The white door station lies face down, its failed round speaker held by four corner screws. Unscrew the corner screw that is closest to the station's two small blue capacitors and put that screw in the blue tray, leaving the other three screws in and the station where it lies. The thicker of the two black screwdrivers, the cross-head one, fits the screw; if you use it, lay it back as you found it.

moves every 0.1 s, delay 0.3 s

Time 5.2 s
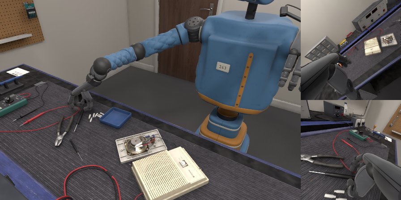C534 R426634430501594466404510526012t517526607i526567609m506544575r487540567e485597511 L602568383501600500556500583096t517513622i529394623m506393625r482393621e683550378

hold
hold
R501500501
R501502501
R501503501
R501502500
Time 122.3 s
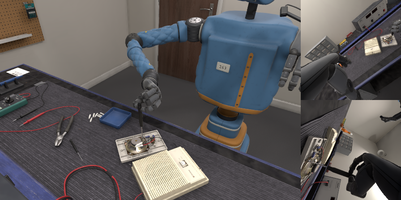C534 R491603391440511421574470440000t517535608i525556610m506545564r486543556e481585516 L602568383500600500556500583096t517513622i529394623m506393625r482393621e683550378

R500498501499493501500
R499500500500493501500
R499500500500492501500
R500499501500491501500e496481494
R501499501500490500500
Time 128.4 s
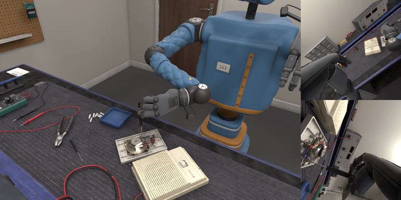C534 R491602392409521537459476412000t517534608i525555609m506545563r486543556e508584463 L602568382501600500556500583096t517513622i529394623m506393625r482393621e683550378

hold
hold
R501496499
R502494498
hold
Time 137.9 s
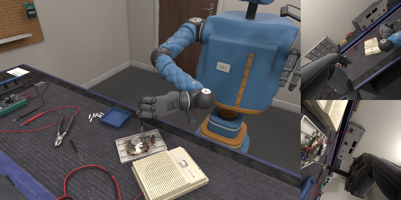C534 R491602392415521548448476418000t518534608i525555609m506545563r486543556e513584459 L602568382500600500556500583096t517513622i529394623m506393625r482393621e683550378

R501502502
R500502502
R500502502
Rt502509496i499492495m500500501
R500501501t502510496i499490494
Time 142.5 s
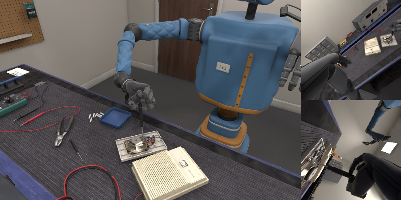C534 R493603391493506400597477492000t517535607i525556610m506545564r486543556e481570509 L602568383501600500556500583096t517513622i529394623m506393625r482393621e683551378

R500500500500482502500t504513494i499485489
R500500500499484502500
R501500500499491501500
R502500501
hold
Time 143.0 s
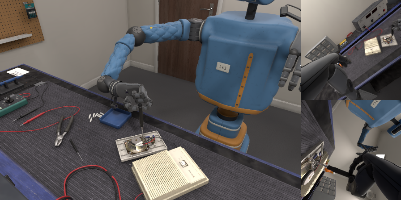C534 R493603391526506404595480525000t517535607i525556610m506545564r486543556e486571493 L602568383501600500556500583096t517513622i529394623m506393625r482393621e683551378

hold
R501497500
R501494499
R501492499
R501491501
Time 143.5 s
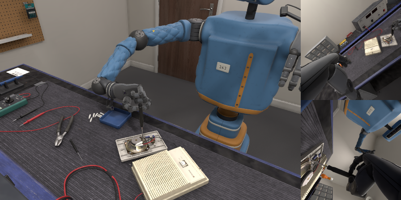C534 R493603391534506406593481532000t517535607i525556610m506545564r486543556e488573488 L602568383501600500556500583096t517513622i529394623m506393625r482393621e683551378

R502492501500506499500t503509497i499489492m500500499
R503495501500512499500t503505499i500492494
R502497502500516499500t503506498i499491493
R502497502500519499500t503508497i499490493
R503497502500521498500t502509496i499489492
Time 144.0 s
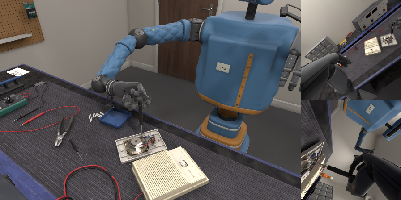C534 R493601390533505406593481531000t517535607i525556610m506545564r486543556e487571490 L602568382501600500556500583096t517513622i529394623m506393625r482393621e683551378

R503497501500523498500t503511495i499488491
R503497501500525498500t503512494i499487490
R503498501501525498500t503514494i499486490
R502499502501518499500
R502499502501511500500
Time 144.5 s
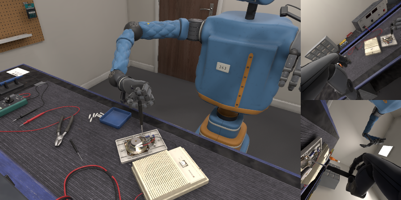C534 R493600390494505400597478493000t518534608i525555609m506545563r486543556e481568508 L602568383501600500556500583096t517513622i529394623m506393625r482393621e683551378

R501498500500509499500t503512495i499487491
R501498500500508499500t502507497i499491494
R502499501500508500500t502506498i499492495
R502497501499508500500
R502498501499508499500t502507497i499492494
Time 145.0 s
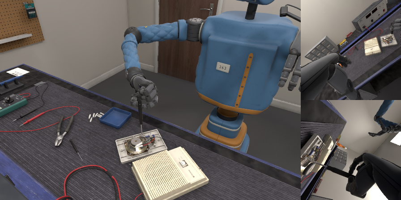C534 R492599390464508407590476463000t517534608i525555609m506545563r486543556e480578517 L602568383501600500556500583096t517513622i529394623m506393625r482393621e683551378

R503497500500509499500t502506498i499492495
R503498500500512500500
R502498500500514500500t502507497i499492494
R501500500501514499500
R501499500501515499500t502508496i499491493m500500501
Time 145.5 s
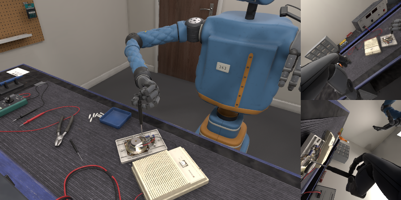C534 R492599390450508414583474450000t518534608i525555609m506545563r486543556e481584518 L602568383501600500556500583096t517513622i529394623m506393625r482393621e683551378

R501499499501522498500t502506498i499493495
R502499498501529498500t502507497i499492494
R503500499501531498500t502509497i499491494
R502500499501531497500t502510496i499490493e518506450
R501500499501531497500t503511495i499489492
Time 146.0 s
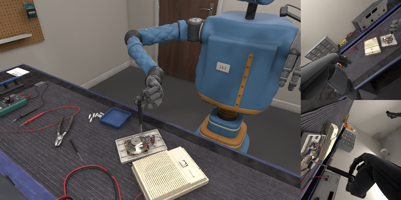C534 R492599390426510433563473427000t518534608i525555609m506545563r486543556e481579510 L602568383501600500556500583096t517513622i529394623m506393625r482393621e683551378

R501499498501530498500t503513494i499487491
R501500498500529498500t503514493i499486490
R501499498500528498500e530506458
R501500499500526498500
R501499499499524498500
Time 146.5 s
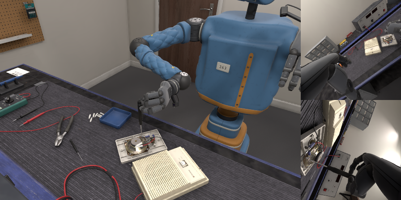C534 R491601391403515484512474404000t518534608i525555609m506545564r486543556e490583485 L602568383501600500556500583096t517513622i529394623m506393625r482393621e683550378

R500500500500521498500
R499500500500519499500
R499500500500517499500t503512495i499488492
R500499500500514499500t503510495i499489493
R500499500500507499500t502506497i499493495m500500499
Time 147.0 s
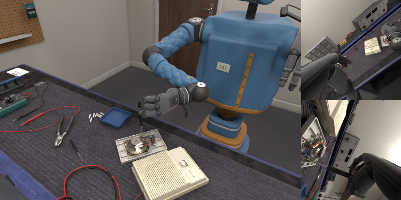C534 R491601391406519530466476409000t517534608i525555609m506545564r486543556e506586466 L602568382501600500556500583096t517513622i529394623m506393625r482393621e683550378

R500499501
hold
hold
R500498501
R500497501
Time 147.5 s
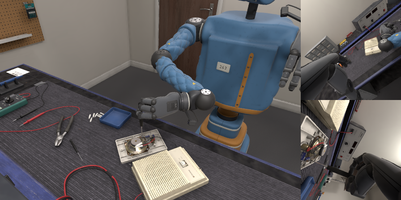C534 R491602391415520548448477418000t518534608i525555609m506545563r486543556e514586459 L602568382500600500556500583096t517513622i529394623m506393625r482393621e683550378

R501498501
hold
R500501502
R500501502
R500501502
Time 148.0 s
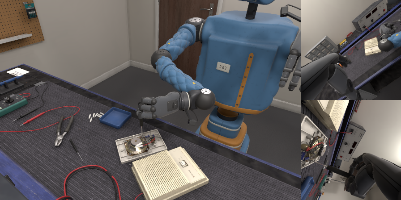C534 R492602391414520548449477417000t518533608i525555609m506545563r486543556e514586459 L602568382500600500556500583096t517513622i529394623m506393625r482393621e683550378

R500501502
R500502502
R500503502
Rt502508497i499492495m500500501
Rt502510496i499491494
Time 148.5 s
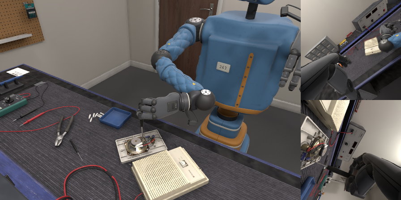C534 R492602392414520548449477417000t518533608i525555609m506545563r486543556e514587459 L602568382500600500556500583096t517513622i529394623m506393625r482393621e683550378

Rt503511495i499489493
Rt503512494i499488492
Rt503514494i499487491
R500500502500498500500
R501500502500495501500
R500500502500492501500t504514493e489498508
R500500502500489501500
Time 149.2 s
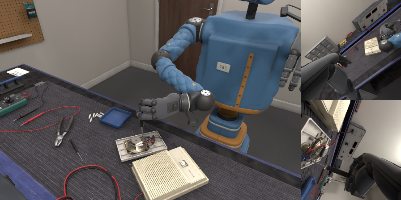C534 R492603392414520547449476417000t517534608i525555609m506545564r486543556e514587459 L602568382500600500556500583096t517513622i529394623m506393625r482393621e683550378

R500500503500486501500
R500500503499483501500
R500500503499482501500
R500500503499482502500
R500500503500482502500
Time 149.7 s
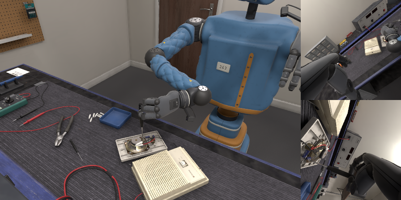C534 R492603391407519532464476410000t517534608i525555609m506545564r486543556e507587465 L602568382500600500556500583096t517513622i529394623m506393625r482393621e683550378

R500500503500482501500e480494524
R500500503499482501500
R500500503499482502500
R500500503499482502500
R500500503499481501500
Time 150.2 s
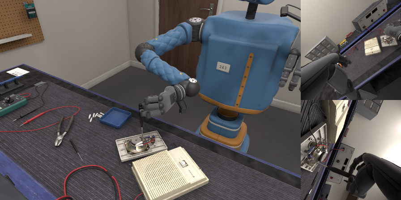C534 R492603391401516496499474403000t517535607i525556610m506545564r486543556e496585477 L602568382500600500556500583096t517513622i529394623m506393625r482393621e683550378

R500500503500481501500t503513494i499485489
R500500503500482502500e487492527
R500500502499482502500
R500500502499481501500
R500500503500481501500
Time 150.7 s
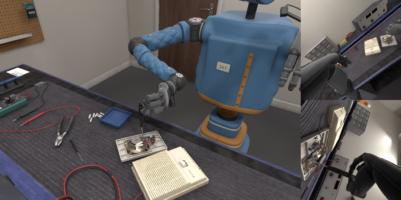C534 R492603391408513463532473409000t517535607i525556610m506545564r486543556e487583492 L602568383500600500556500583096t517513622i529394623m506393625r482393621e683550378

R500500503500481502500
R500500502499482502500
R499500502499482501500e496500520
R499499503499481501500
R499499503500482502500
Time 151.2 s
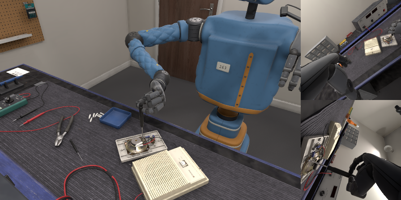C534 R492603390425510435561474426000t517535607i525556610m506545564r486543556e482580507 L602568383500600500556500583096t517513622i529394623m506393625r482393621e683550378

R500500502500485501500
R500500502500488501500
R500500502500489501500
R499500501500490501500
R499500501500490501500
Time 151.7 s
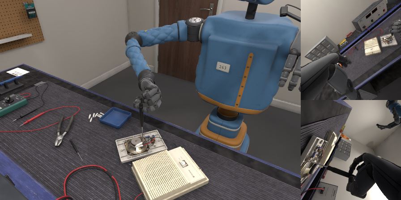C534 R493603390448508415581474448000t517535607i525556610m506545564r486543556e481583517 L602568383501600500556500583096t517513622i529394623m506393625r482393621e683550378

R500500501499489501500t504512495i499485488
R501500501499487501500
R501500502500484501500
R500499502500482502500
R500499501500482502500
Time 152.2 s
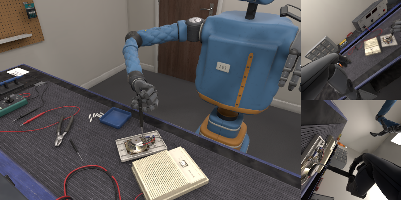C534 R492603390465506406590475465000t517535607i525556610m506545564r486543556e480583518 L602568383501600500556500583096t517513622i529394623m506393625r482393621e683550378

R500500501500482501500
R500500501500482501500
R500499501500482502500
R499500500499482502500
R499500500499482501500
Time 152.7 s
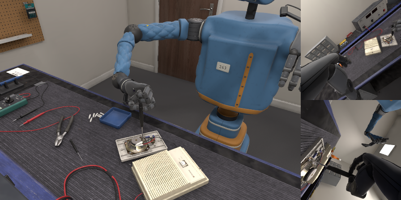C534 R493603391497504400597478496000t517535607i525556610m506545564r486543556e481572509 L602568383501600500556500583096t517513622i529394623m506393625r482393621e683550378

R500500500500482501500
R501500501500485501500
R502500501499492501500
hold
hold
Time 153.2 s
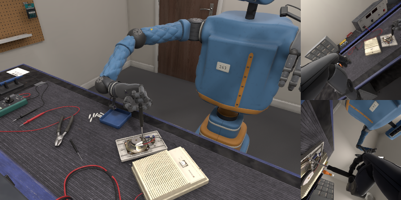C534 R493603391530505405594481529000t517535607i525556610m506545564r486543556e486573493 L602568383501600500556500583096t517513622i529394623m506393625r482393621e683550378

hold
R501497500
R501494499t503512496i499484487
R501491499
R501491500t503510497i499486488
R501493501500506499500t502506498i499490492m500500499e496491508
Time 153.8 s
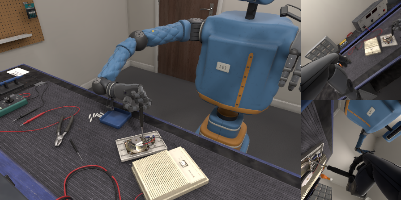C534 R493603391534504406593482533000t517535607i525556610m506545564r486543556e487574489 L602568383501600500556500583096t517513622i529394623m506393625r482393621e683550378

R502496501500512499500t502505498i499492494
R503496502500516499500t502506498
R503497502500518498500t502508497i499490493
R502497502500520498500t502509496i499489492
R502497501501521498500t502511496i499488492
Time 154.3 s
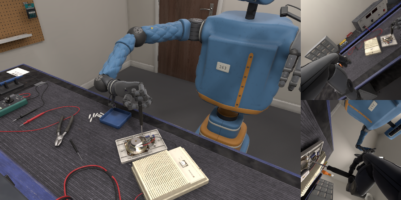C534 R493600390526504404595481525000t517534608i525555609m506545563r486543556e485570494 L602568383501600500556500583096t517513622i529394623m506393625r482393621e683550378

R503496500501523498500t503512495i499487490
R503497500500524498500t503514494i499486489
R503498502501519499500
R502499502501513499500
R501498501500510499500t503511496i499487491
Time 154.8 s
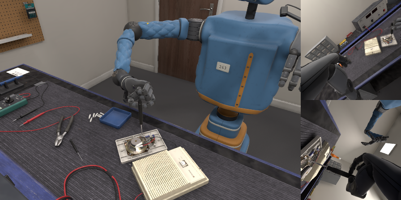C534 R493600390492505400597478491000t517534608i525555609m506545563r486543556e480569511 L602568383501600500556500583096t517513622i529394623m506393625r482393621e683550378

R501499500500509499500t502510496i499489492
R501498500500509500500t502506498i499492494
R502498501499509500500
R503498501499509499500
R503498500500509499500
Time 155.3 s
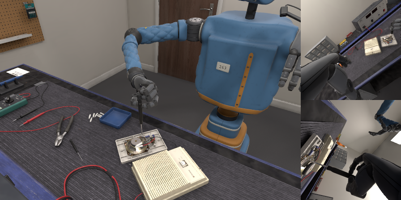C534 R492599390462507408589475461000t517534608i525555609m506545563r486543556e480580518 L602568383501600500556500583096t517513622i529394623m506393625r482393621e683550378

R502498500500509500500t502506498
R501499500500510500500
R501499500501510499500
R501498501501510499500
R502498500500515499500
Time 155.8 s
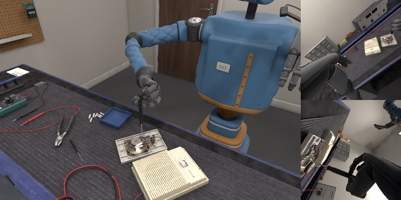C534 R492599390447508415581474447000t517534608i525555609m506545563r486543556e481584518 L602568383501600500556500583096t517513622i529394623m506393625r482393621e683550378

R502498499500523498500
R502500498501528498500
R502500498502530498500t502508497i499491494m500500501
R502500499502530497500t502510496i499490493e517505451
R502499499501530497500t502511495i499489492
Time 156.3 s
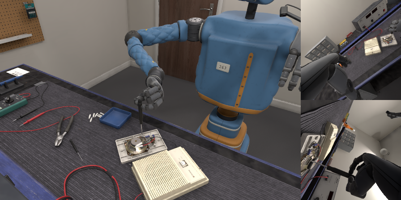C534 R492599390430509429566473430000t517534608i525555609m506545563r486543556e481580510 L602568383501600500556500583096t517513622i529394623m506393625r482393621e683550378

R501499499500528498500t503512495i499487491
R501500499500527498500t503514494i499486490
R500500498500526498500e527506460
R501500498500524498500
R501499499500521499500
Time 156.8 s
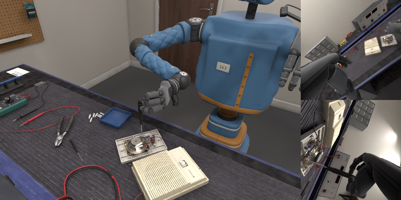C534 R491600391404515477519474405000t517534608i525555609m506545564r486543556e490583486 L602568382501600500556500583096t517513622i529394623m506393625r482393621e683550378

R500500500500519498500
R499499500500518498500t503512495i499488492
R500500500500515499500t502507497i499492494m500500499
R500500500500510500500t502506498i499493495
R500499501
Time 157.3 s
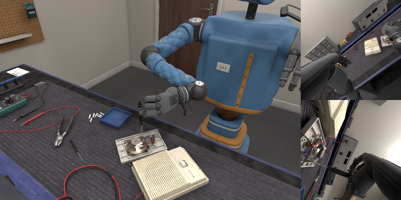C534 R491601391405519524472475407000t517534608i525555609m506545564r486543556e503586468 L602568382501600500556500583096t517513622i529394623m506393625r482393621e683550378

R500498502500501500500
hold
hold
R500498500
R501496499
